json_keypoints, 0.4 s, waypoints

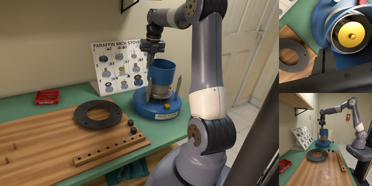R 488 -258 250, 1 0 -100, -64 -77 -1, 2. Base. Camera -44 524 650, 51 -69 -51, -77 -64 10
{"arm": {"points": [486.9, -258.3, 370.4, 494.7, -249.1, 250.5, 480.5, -266.3, 250.4]}, "base": [0.0, 0.0, 0.000]}

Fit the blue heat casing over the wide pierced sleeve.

{"arm": {"points": [487.7, -258.2, 323.6, 494.7, -250.2, 203.7, 481.8, -265.8, 203.6]}}
